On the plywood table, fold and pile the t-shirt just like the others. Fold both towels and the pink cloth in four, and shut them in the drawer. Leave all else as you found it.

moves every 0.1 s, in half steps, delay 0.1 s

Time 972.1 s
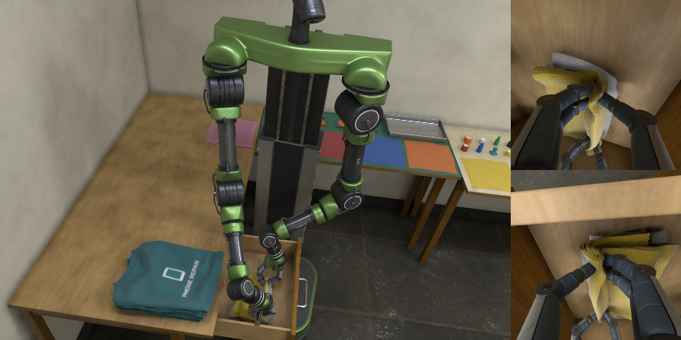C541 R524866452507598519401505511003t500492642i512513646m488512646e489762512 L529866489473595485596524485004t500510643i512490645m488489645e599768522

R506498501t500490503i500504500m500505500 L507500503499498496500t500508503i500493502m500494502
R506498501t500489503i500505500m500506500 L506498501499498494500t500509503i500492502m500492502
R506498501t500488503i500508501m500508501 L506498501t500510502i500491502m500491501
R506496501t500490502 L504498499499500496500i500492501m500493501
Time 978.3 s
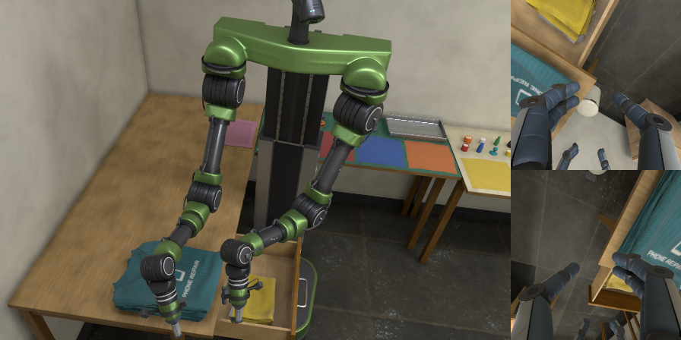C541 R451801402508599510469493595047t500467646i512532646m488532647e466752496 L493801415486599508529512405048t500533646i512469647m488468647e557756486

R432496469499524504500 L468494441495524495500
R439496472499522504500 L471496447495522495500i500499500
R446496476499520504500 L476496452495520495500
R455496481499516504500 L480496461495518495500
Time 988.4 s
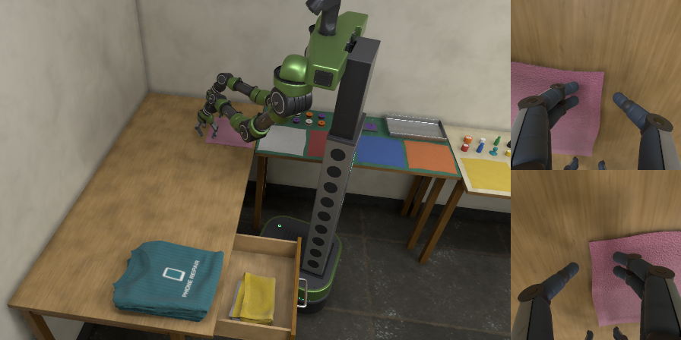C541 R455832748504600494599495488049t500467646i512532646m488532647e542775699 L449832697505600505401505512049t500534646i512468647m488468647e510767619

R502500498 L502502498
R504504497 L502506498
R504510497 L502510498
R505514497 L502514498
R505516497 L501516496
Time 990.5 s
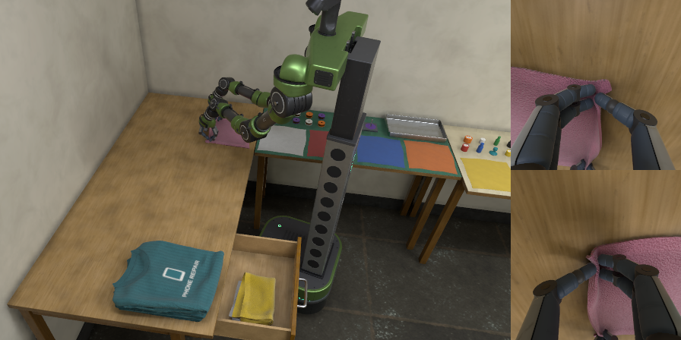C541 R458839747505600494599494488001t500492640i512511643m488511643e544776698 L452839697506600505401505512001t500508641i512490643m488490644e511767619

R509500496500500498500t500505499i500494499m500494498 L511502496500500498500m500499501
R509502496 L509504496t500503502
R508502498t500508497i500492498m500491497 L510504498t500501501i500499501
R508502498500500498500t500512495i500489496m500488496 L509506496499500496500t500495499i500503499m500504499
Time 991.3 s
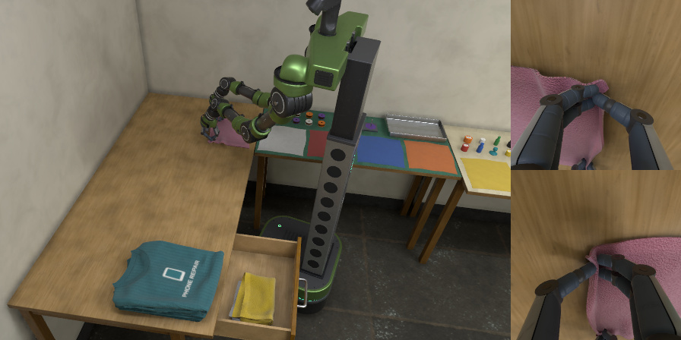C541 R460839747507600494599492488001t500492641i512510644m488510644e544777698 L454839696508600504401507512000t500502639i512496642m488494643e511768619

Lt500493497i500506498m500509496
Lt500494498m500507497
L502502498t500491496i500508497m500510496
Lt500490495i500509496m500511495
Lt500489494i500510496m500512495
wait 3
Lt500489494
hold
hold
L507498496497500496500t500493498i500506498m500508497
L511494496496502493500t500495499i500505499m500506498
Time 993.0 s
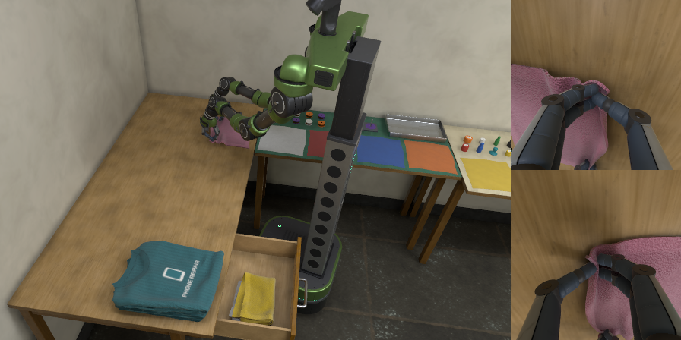C541 R461839747507600493599492488001t500492641i512510644m488510644e544777698 L455838696519598501403519512000t500506643i512492645m488491645e508764622

L487494498500500490500t500519503i500488501m500489501
L489496498500500500500t500514503i500495501m500495501
L489496498502500510500t500519502i500491501m500491500
L489496498502500518500i500495501m500495500
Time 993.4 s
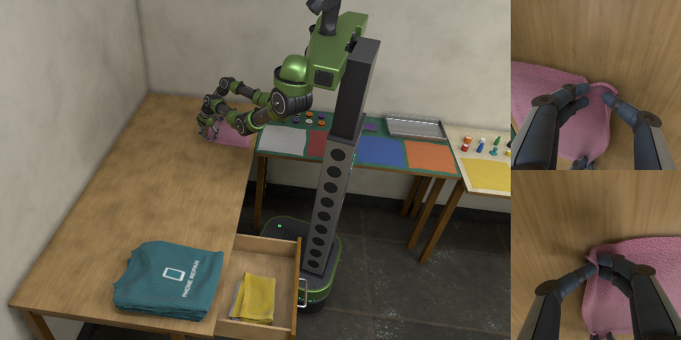C541 R461839747507600494599492488001t500492641i512510644m488510644e544777698 L453837697522598501403522512022t500521645i512482647m488482647e505761623

L491494498502500522500t500519501i500491500m500491500
L491492498503498524500t500514500i500495500m500495500
L491492498502498520500t500515500i500492500m500492500
L492490500501498516500t500510499i500493500m500493500
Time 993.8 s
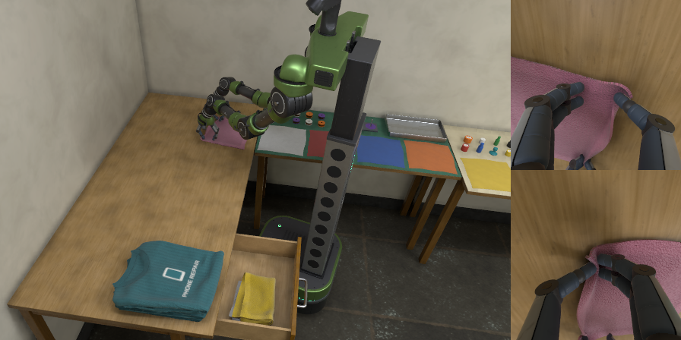C541 R460839747508600493599492488001t500492641i512510644m488510644e544777698 L451836697510599502401510512048t500539645i512473647m488474647e509765621

L492492500502500510500t500502500i500494500m500493500
L494494499501500506500i500494500m500494500
L494496499t500494500
L496496499t500495500
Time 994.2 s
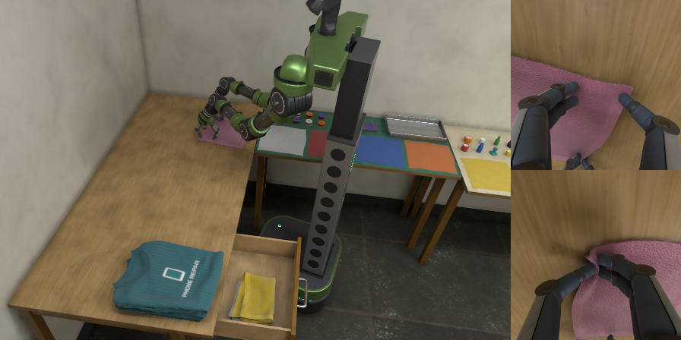C541 R461839747508600493599492488001t500492641i512510644m488510644e544777698 L450835697506600503401505512057t500540645i512466647m488466647e510766620

Lt500496500
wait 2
L500496498500504502500
L498496500498506502500i500501500m500501500
L495496503499510504500t500499500i500500499m500500499
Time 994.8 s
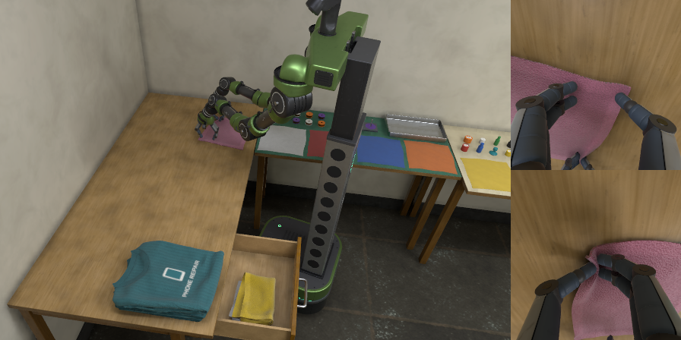C541 R461839747508600493599492488001t500492641i512510644m488510644e544777698 L449835697505600503401505513054t500537645i512465647m488465647e509766620

L493496506499512504500i500501500m500501500
L489496506499514504500t500499500
L487496507497516507500
L482496510497516507500
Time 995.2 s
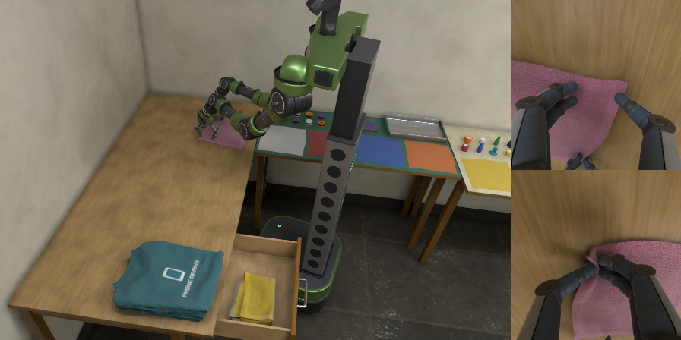C541 R461839747508600493599492488001t500492641i512510644m488510644e544777698 L448834698503600502402503519053t500536645i512466647m488466647e509765621

L478498513497514507500
L473502518499510504500
L469506520m500499500
L475512515
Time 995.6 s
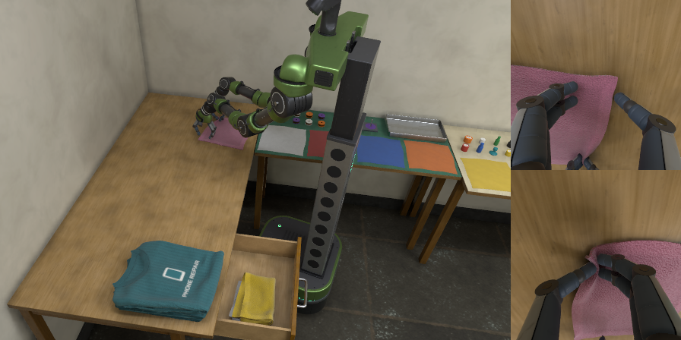C541 R461839747508600494599492488001t500492641i512510644m488510644e544777698 L444835701500600500404500526053t500536645i512466647m488466647e506760625

L482516510
L493520504
L500518500t500497500i500502500m500503500
L504512497t500495499i500504499m500504499
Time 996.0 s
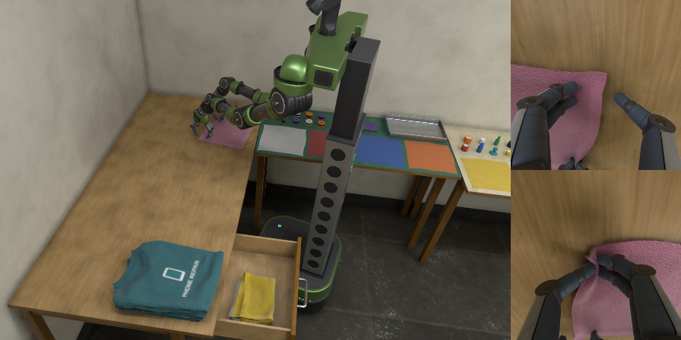C541 R461839747508600493599492488001t500492641i512510644m488510644e544777698 L441837703500600500404500527053t500536645i512466647m488466647e503754629

L507508494t500497500i500504500m500503500
L509506494t500496500i500503500m500503500
L509506494t500490498i500509499m500508499
L509506494t500496500i500504500m500504500
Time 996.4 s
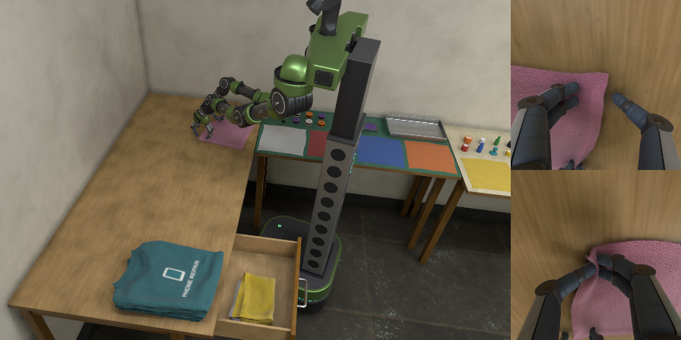C541 R461839747507600494599492488001t500492641i512510644m488510644e544776698 L442838703500600500404500527044t500531645i512469646m488469646e503755629

L509506494t500496501i500504501m500504501
L509504494i500503501m500503501
L511506494t500496501i500503501m500504501
L511506494i500504501m500504501
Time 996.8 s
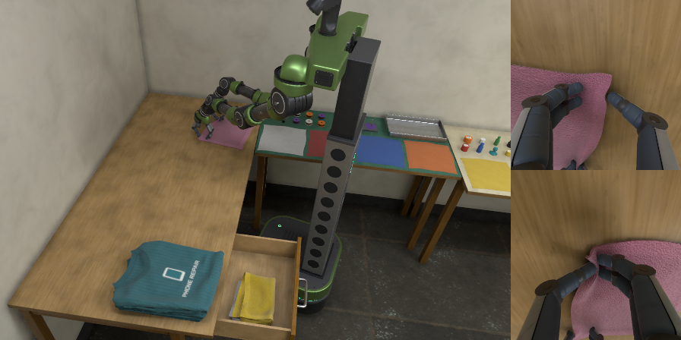C541 R461839747507600494599492488001t500492641i512510644m488510644e544776698 L443838702500600500404500527033t500525646i512475646m488475646e504756628

L511506494t500495500i500504501m500504501
L511506494i500504500m500505500
L511508494t500495499i500504500m500505500
L511508492i500504500m500505500
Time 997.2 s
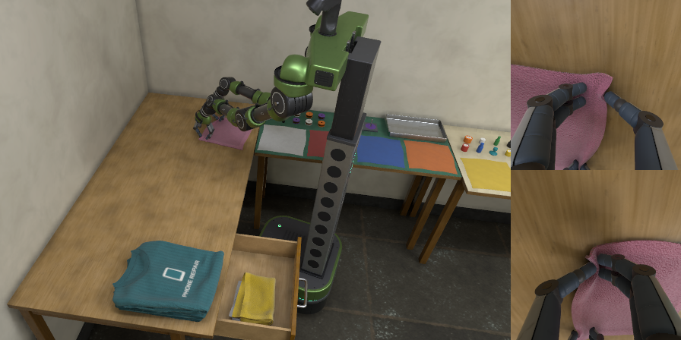C541 R461839747507600494599492488001t500492641i512510644m488510644e544776698 L444838702500600500404500527024t500520646i512480646m488480646e505758627

L511506492t500495500i500503501m500504500
L511506494i500503501m500504500
L509506494t500495500i500503501m500504501
L509508494i500503501
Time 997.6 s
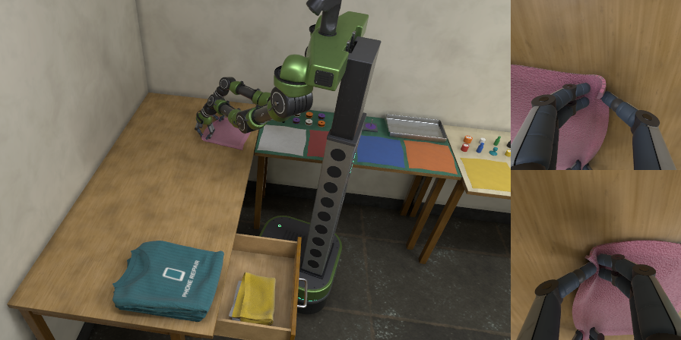C541 R461839747507600493599492488001t500492641i512510644m488510644e544776698 L445838702500600500404500527015t500516646i512484646m488484646e506760626

Lt500496500i500503501m500504501
Lt500498499i500501500m500501500
Lt500489495i500506498m500507497
L503508495t500481491i500512495m500513495
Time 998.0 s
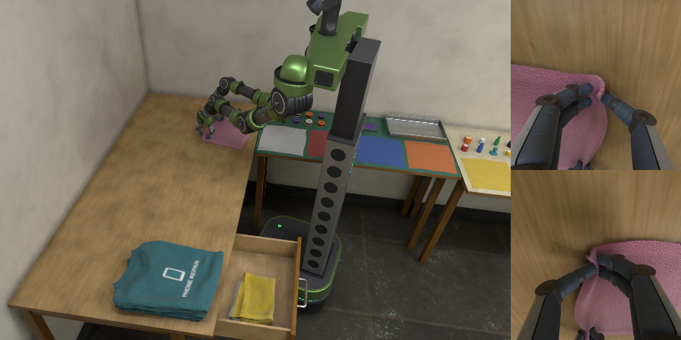C541 R461839747507600494599492488001t500492641i512510644m488510644e544776698 L446838702500600500404500527010t500514646i512487646m488488646e507760626

Lt500479489i500515494m500516494
Lt500481490i500515494m500515494
hold
Li500515494
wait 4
R504496497 L505500493
R505490497 L507494493
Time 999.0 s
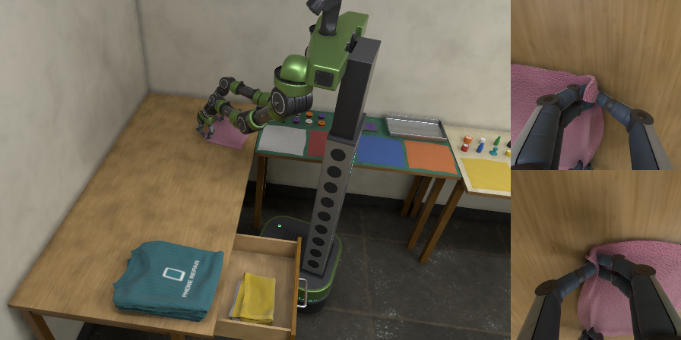C541 R461839747507600494599492488001t500492641i512510644m488510644e544777698 L446838702500600500404500527000t500506642i512489645m488491645e507761625

R509482496 L511486492
R511476496502502502500 L513480493502500498500
R513472495 L515476493
R515472493 L515472493
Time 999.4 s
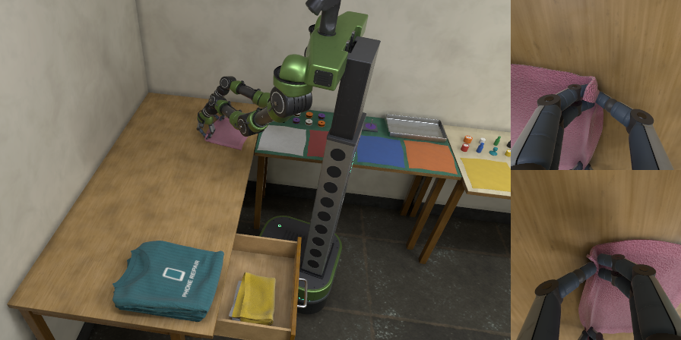C541 R462836747507600494599492488001t500492641i512510644m488509644e546778697 L447837701500600500404500527000t500506642i512490645m488492645e509763623

R517472493500504500500 L517472493
R517470493 L519470492500502498500
R521470492 L521470492
R523470491500504500500 L525472491
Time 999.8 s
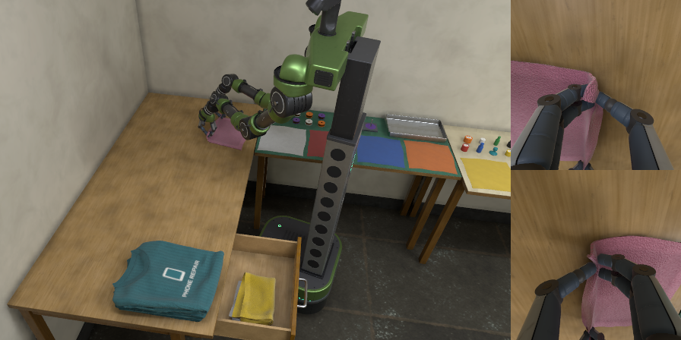C541 R464832746507600494599492486001t500492641i512510644m488509644e548779695 L450832700501600501404501527000t500506642i512490645m488492645e511766621

R527472491 L526472489
R529472490500504500500 L530472488502500498500
R531474490 L532474487
R533474489500504500500 L534474489
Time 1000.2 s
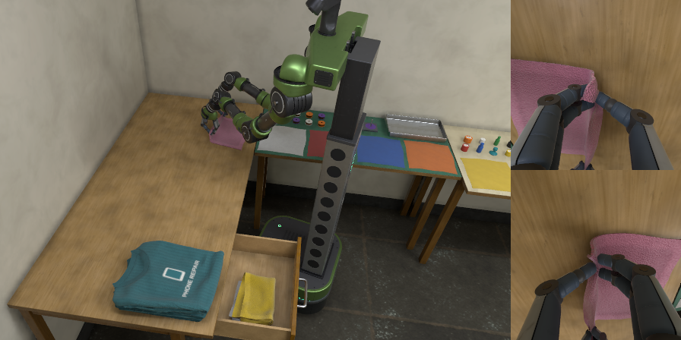C541 R468828745507600494599492485001t500492641i512510644m488509644e552781693 L454828699502600501404502528000t500506642i512490645m488492645e514769618

R534476489 L536476487
R538478488500504500500 L538478486
R540480486 L540480486500500498500
R542482485500504500500 L540484486
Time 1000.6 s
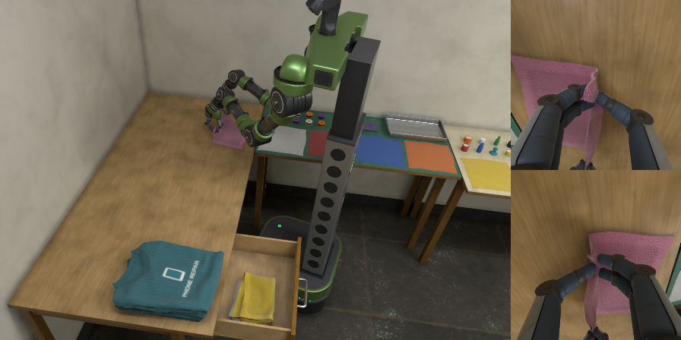C541 R474824743506600494598493483001t500492641i512510644m488509644e556783691 L460824697502600501404502528000t500506642i512490645m488492645e517773615

R542486485500504500500 L542486485502500498500
R542490485500504500500 L544490485
R542492485500504500500 L544492485502500498500
R542496485 L542496483
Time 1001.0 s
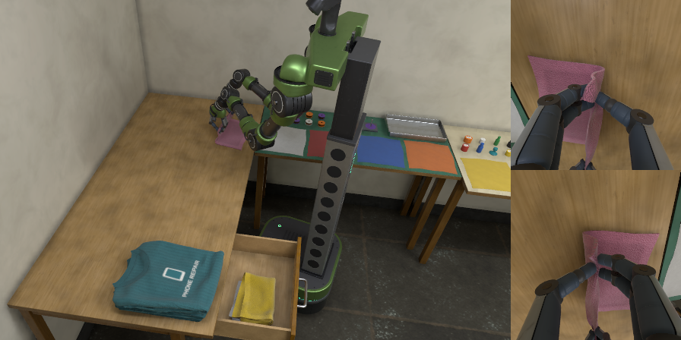C541 R480822741506600494598493481001t500492641i512510644m488509644e561785688 L466822695503600502404503528000t500506642i512490645m488492645e521775612

R531498490 L530498488
R517498493 L517500493500502498500
hold
L502498498
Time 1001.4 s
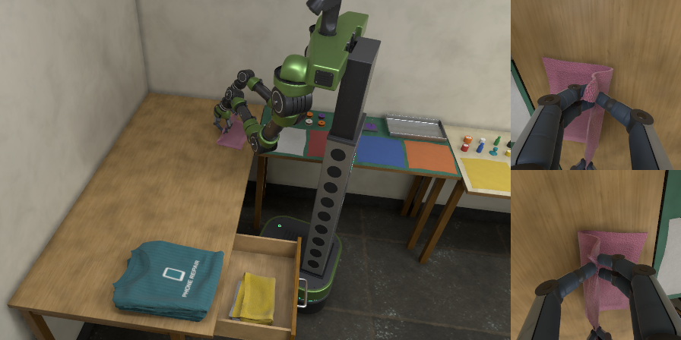C541 R485822740506600493598493480001t500492641i512510644m488509644e563786686 L471822694504600502404504528000t500506642i512490645m488492645e522777610

hold
hold
R515500495500502500500 L515500493
R527502491500504500500 L527502491
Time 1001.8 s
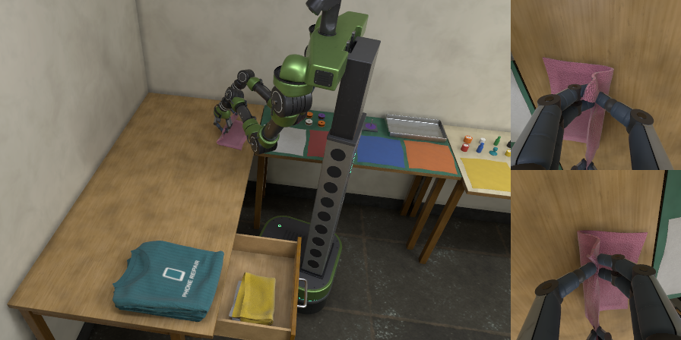C541 R485822740506600493598493480001t500492641i512510644m488509644e564786686 L471822694505600501404504529000t500506642i512490645m488492645e522777610

R536506489 L536506487
R540508486500504500500 L540510486502500498500
R538510486 L540512486
R536514487500504500500 L538514486
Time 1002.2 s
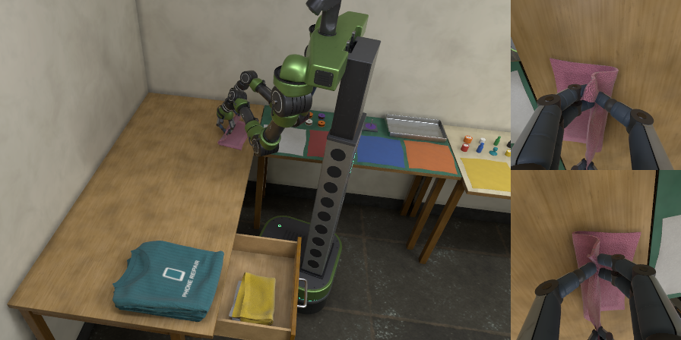C541 R490823738506600493597493478001t500492641i512510644m488509644e567787684 L476823692505600502404504529000t500506642i512490645m488492645e525779608

R533516489 L534516487m500514493
R533520489500504500500 L530518488500500498500
R531520490 L529520490
R529520490500504500500 L527522491502500498500
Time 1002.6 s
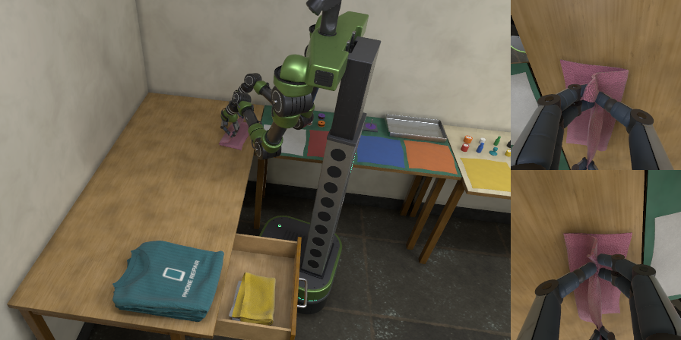C541 R496826737506600493597493476001t500492641i512510644m488509644e573789679 L482826690506600502404505529000t500506642i512490645m488492645e528781604

R525520491502504500500 L525522491
R521522492 L523522491
R519524492500504500500 L521522492
R517522493 L517522493
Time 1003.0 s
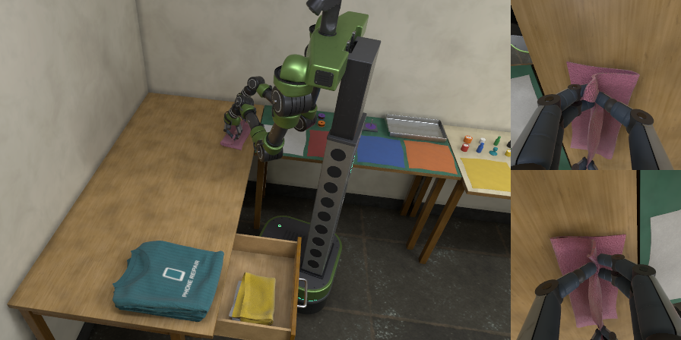C541 R499830735506600493596493474000t500492641i512510644m488509644e576789676 L486830689507600503404506529000t500506642i512490645m488492645e529782602

R515522495 L515522493500502498500
R513520495500502500500 L513522493
R511520496 L511520494
R509518496502502500500 L509518494502500500500
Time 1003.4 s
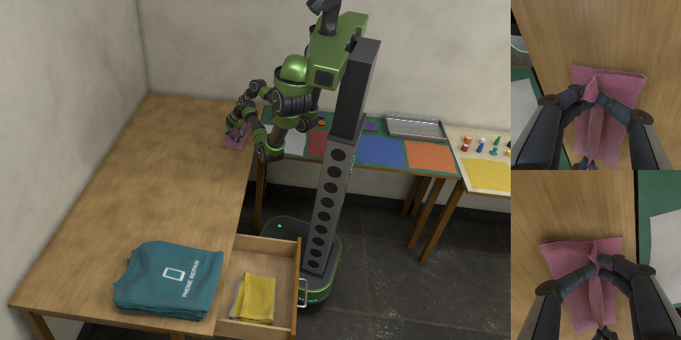C541 R502833735505600493596493473000t500492641i512510644m488509644e578789675 L488833689508600502405507529000t500506642i512490645m488492645e530783601

L505512497
R504506497
hold
hold
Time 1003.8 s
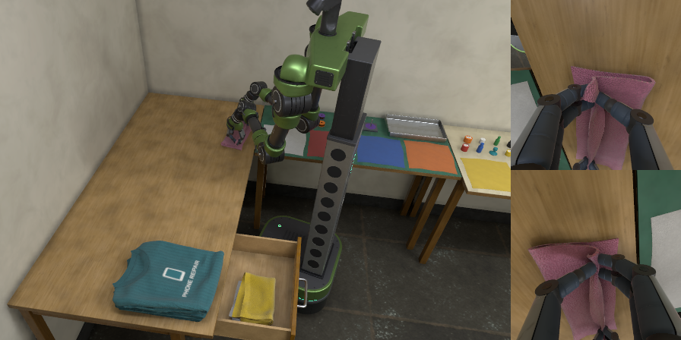C541 R503835735506600493596493472000t500492641i512510644m488509644e578789674 L489836688508600503405506529000t500506642i512490645m488492645e531783600

hold
hold
L496500499
R502500498 L492500500
L488502500
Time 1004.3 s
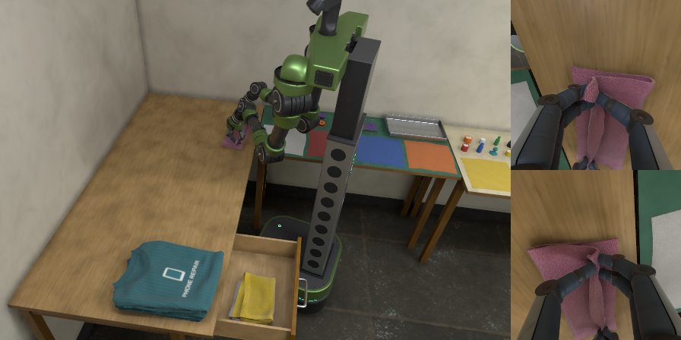C541 R503836735506600493596493472001t500492641i512510644m488509644e578789674 L488836689508600503405506529000t500506642i512490645m488492645e530783600

R502502498 L488502500500500498500
R502500498500500498500 L494502499499500496500t500488495i500511496m500510496
R504500497499500496500t500512495i500489496m500489496 L500500498499500494500t500501500i500502499m500501499
R505498497498500492500t500508497i500492497m500492497 L504498497498500492500t500508502i500496501m500495501
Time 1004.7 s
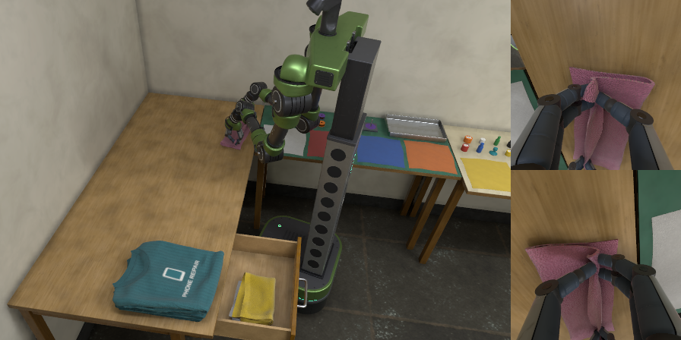C541 R503836735506600493596492472001t500492641i512511644m488510644e578789674 L487836689509600503405508529000t500507643i512490645m488491645e529782601

R507496496496500491500t500506498i500494498m500494498 L505496497496500493500t500511503i500494501m500493501
R509496496496500491500t500502500i500497499m500497499 L507496496496500491500t500513503i500491502m500490502
R507496496496500491500t500494503i500503501m500504501 L507496496496500491500t500510502i500493501m500492501
R507496496498500490500t500487504i500509502m500510502 L507496496498500490500t500506500i500495500
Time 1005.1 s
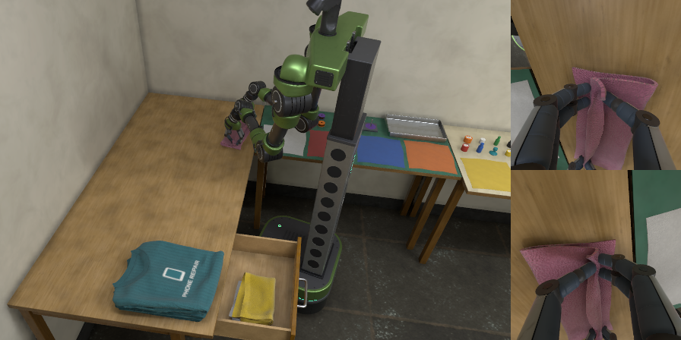C541 R504836734512599491595486472003t500491642i512511645m488511645e577789676 L488836689514599501405513529021t500520646i512482647m488482647e528782603

R507496496498500490500t500489503i500507501m500508501 L507496494498500490500i500497500m500497500
R507494494498500490500t500489502i500509501m500510501 L507496496498502490500t500503500i500496500m500496500
R507496496498500492500t500495500i500504500m500504500 L507496496498502490500t500503500i500496500m500496500
R507496496498500492500t500493500i500507500m500507500 L507496496498502490500t500504500i500495500m500495500
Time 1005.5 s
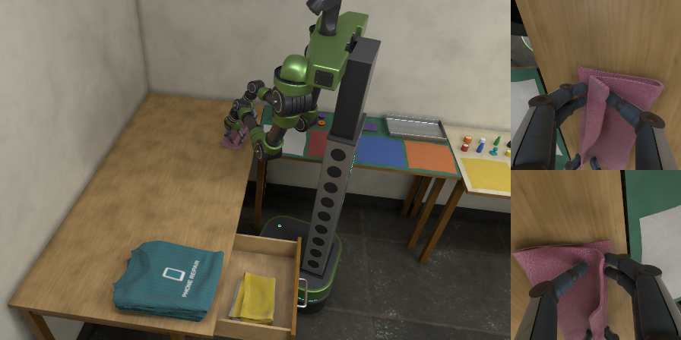C541 R505835734517598490594481473026t500478646i512521647m488521647e576789677 L489835688520598500406519530029t500524646i512478647m488477647e528781603

R507496496498500490500t500496500i500504500m500503500 L507496496498500492500
R507494496496498491500t500494500i500507500m500506500 L507496496496500493500t500505500i500495500m500495500
R507494496496498491500t500496500i500504500 L507496496496500491500
R507494496496500491500t500494500i500506500m500506500 L507494494496500491500t500507500i500495500m500495500
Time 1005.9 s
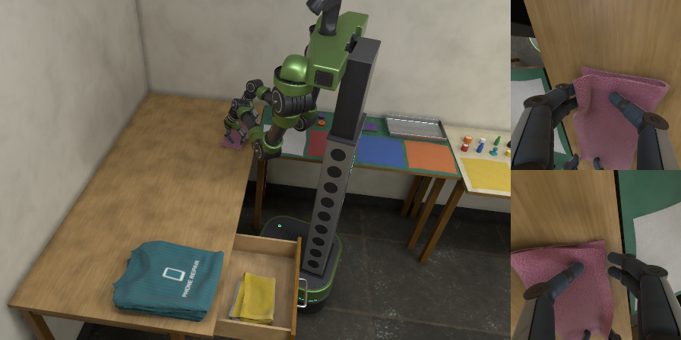C541 R506835734522597488593476474038t500472645i512527647m488527647e574789678 L490835688524597498407524529040t500529646i512473647m488472647e527780604

R507494496498500490500t500496500i500504500 L507494494498500490500
R505494497498500490500t500494500i500506500m500506500 L507494494498500490500t500508500i500495500m500495500
R505494495498500492500 L505494497498500492500i500496500
R504496497499500494500 L504496497499500494500t500505500
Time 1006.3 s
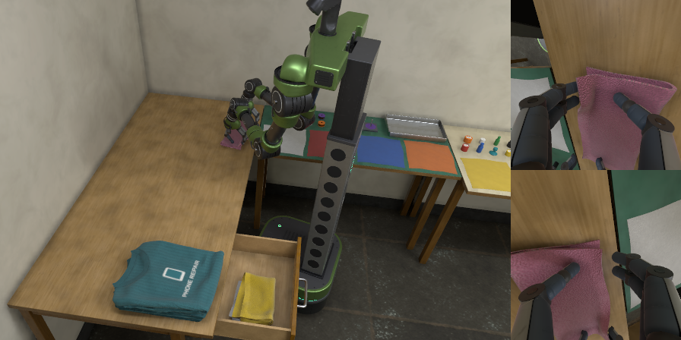C541 R507834733527595487592471474049t500466645i512533647m488533647e573789679 L491834687529596496409529529052t500537646i512468647m488467647e526780605

R504496497 L504498497
hold
Rt500499500 Lt500500499
Lt500498500i500502500m500503500
Lt500494499i500505499m500505499
R500496498 L502496498t500491499i500507499m500507499
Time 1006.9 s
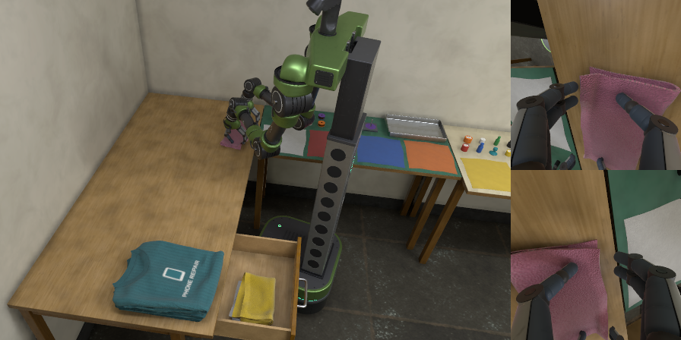C541 R508834733528595486591469474052t500465645i512534647m488534647e572788679 L492834687531595496409530529053t500537645i512467647m488468647e526780605

R500486498e498486502 L502486498e498486502
R500470498e498470502 L502470498t500496500e498470502
R502452498e498454502 L500452498t500505501i500494500m500494500e498452502
R502438498e498446502 L500438498i500493501e498444502
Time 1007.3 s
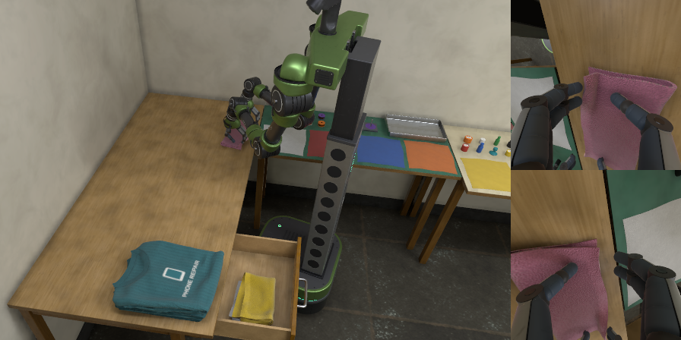C541 R508831733528595486591469474052t500465645i512534647m488534647e572785679 L492831687531595496409531529040t500530644i512473646m488473646e526776605

R502508498e502480498 L502508498e500480500
Re500516500 Le500516500
Re498542502 Le500542500
hold
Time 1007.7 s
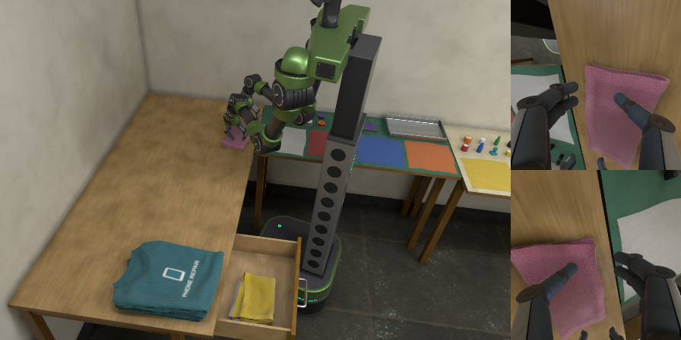C541 R508831733528595486591469474052t500465645i512534647m488534647e572784679 L492831687531595496409531529051t500535645i512467647m488467646e526776605

hold
R502494498 L502496498
R502486498e498488500 L502488498e498488502
R502474498e498474500 L502474498e498472502
